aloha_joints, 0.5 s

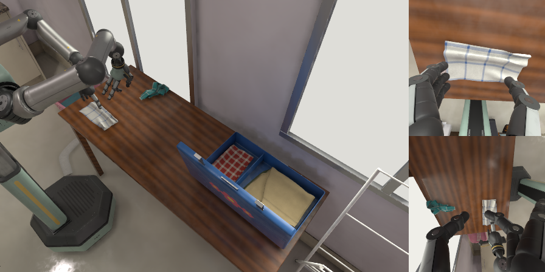R joints 121 38 -121 101 -71 24 -29, 541 -219 358, -1 7 -100, -100 1 1, 28, tips 0 -24 145, 23 102 129, 0 22 146, -23 102 129. L joints 89 15 -123 99 -57 -6 -95, 460 66 102, 0 -1 -100, 6 -100 1, 106, tips 0 63 145, 23 -61 147, 0 -60 147, -23 -60 147. Torso joints 852. Base. Camera 11 -1296 1452, 43 41 -80, 69 -72 0
[1.562, 0.268, -2.141, 1.725, -0.994, -0.099, -1.651, 0.84, 0.000, 0.063, 0.145, 0.023, -0.061, 0.147, 0.000, -0.060, 0.147, -0.023, -0.060, 0.147, 2.111, 0.665, -2.110, 1.771, -1.246, 0.412, -0.499, 0.22, 0.000, -0.024, 0.145, 0.023, 0.102, 0.129, 0.000, 0.022, 0.146, -0.023, 0.102, 0.129, 0.852, 0.000, 0.000, 0.000]

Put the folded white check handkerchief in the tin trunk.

[1.525, 0.235, -2.155, 1.687, -0.979, -0.122, -1.662, 0.60, 0.000, 0.051, 0.146, 0.023, -0.040, 0.147, 0.000, -0.040, 0.147, -0.023, -0.039, 0.147, 2.111, 0.665, -2.110, 1.771, -1.246, 0.412, -0.499, 0.23, 0.000, -0.024, 0.145, 0.023, 0.103, 0.129, 0.000, 0.023, 0.146, -0.023, 0.103, 0.129, 0.852, 0.000, 0.000, 0.000]
